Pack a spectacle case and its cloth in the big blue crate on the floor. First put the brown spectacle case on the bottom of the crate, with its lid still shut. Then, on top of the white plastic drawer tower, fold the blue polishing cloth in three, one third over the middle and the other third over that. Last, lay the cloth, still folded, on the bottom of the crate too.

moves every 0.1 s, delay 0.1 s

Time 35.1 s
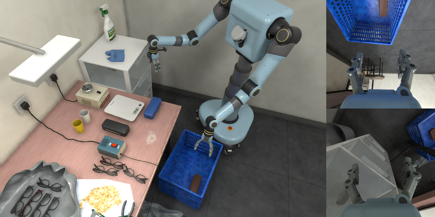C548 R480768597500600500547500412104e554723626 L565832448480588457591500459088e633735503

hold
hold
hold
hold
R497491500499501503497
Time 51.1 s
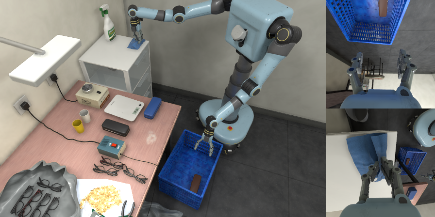C548 R452729626510599496594490466002e526680631 L565832448480588457591501459088e633734503

hold
hold
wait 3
R500503500500496501500
R499506501500493502510
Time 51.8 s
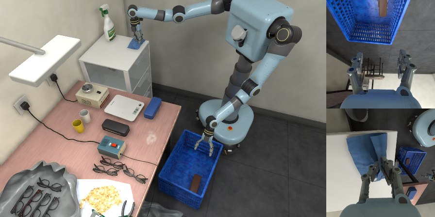C548 R452729626510599496594490466002e526680631 L565832448480588457591501459088e633734503

R497508501501492503506
R495507502501493503520
R493504502501495504500
R492501503501498505524
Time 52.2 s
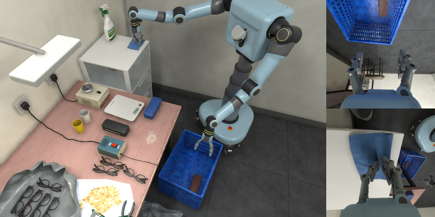C548 R451732626506600498597494477008e526682631 L565832448480588457591501459088e633734503

R493502503501500504500
R495504503501500503500
R497505501
R500505500
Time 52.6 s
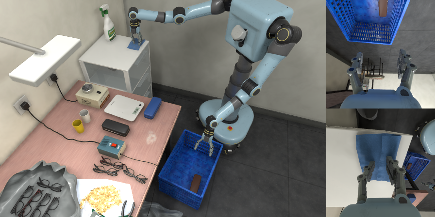C548 R447733627500600500598500478032e527682631 L565832448480588457591501459088e633734503

R501503500
hold
hold
R500503500500508500500
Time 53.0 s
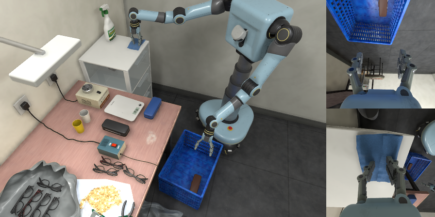C548 R447734628500600500598500479031e527683631 L566832448480588457591501459088e633734503

R500503500500518500500
R500503500500527500500
R500503500500533500500
R500503500501538501500
